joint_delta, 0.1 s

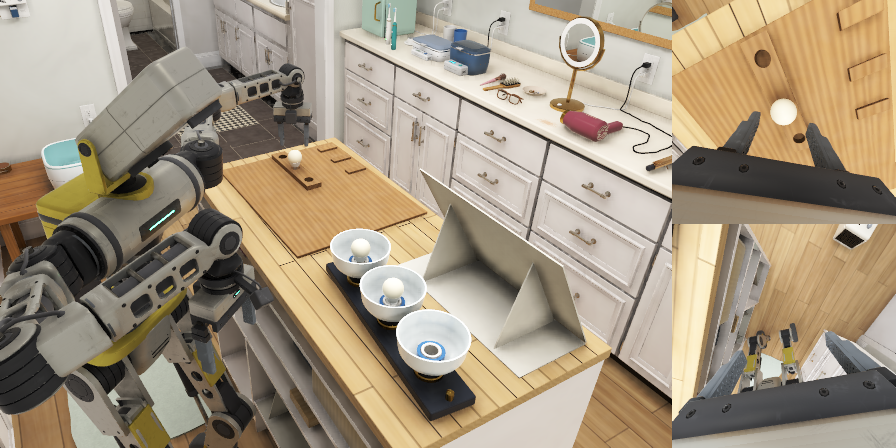R joints 111 46 -87 116 -69 100 -108, 360 -161 211, 0 0 -100, 0 -100 0, 110. L joints 83 128 -83 68 -87 93 -131, 16 727 116, 0 0 -100, 95 31 0, 64. Torso joints 430. Base. Camera 789 -708 881, -34 76 -55, 92 40 0

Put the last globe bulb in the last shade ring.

L518501459505500471501500 B500500500
